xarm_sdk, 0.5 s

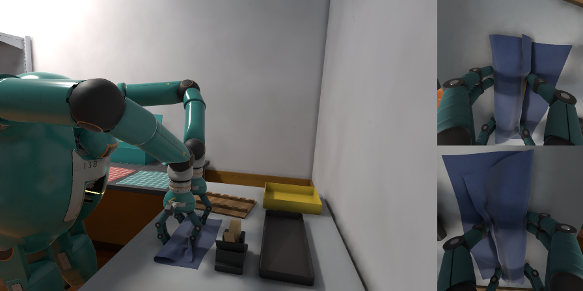R 429 -67 19, -1 1 -100, -100 3 1, 57, tips 0 -39 146, 12 35 147, -12 35 147. L 434 74 20, 1 -1 -100, 100 -2 1, 57, tips 0 38 146, 12 -36 147, -12 -36 147. Base. Camera 640 -789 420, -15 98 -17, 99 15 5
right.set_servo_cartesian([429.2, -67.3, 18.9, 179.5, 0.5, -91.9])
right.set_gripper_position(387)
right.move_thumb(0.0, -39.1, 145.8)
right.move_index(11.5, 35.3, 146.7)
right.move_middle(-11.5, 35.4, 146.8)
left.set_servo_cartesian([433.8, 73.5, 19.8, 179.6, 0.3, 88.7])
left.set_gripper_position(381)
left.move_thumb(0.0, 37.9, 145.8)
left.move_index(11.5, -35.7, 146.6)
left.move_middle(-11.5, -35.8, 146.5)
base.move(0.0, 0.0, 0.0)

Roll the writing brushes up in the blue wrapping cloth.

right.set_servo_cartesian([429.2, -67.1, 18.6, 179.5, 0.5, -91.9])
right.set_gripper_position(277)
right.move_thumb(0.0, -31.4, 144.8)
right.move_index(11.5, 31.6, 146.3)
right.move_middle(-11.5, 32.0, 145.8)
left.set_servo_cartesian([433.8, 73.5, 19.1, 179.6, 0.3, 88.7])
left.set_gripper_position(267)
left.move_thumb(0.0, 30.7, 144.6)
left.move_index(11.5, -30.7, 145.6)
left.move_middle(-11.5, -30.7, 146.5)
base.move(-0.1, 0.0, 0.0)
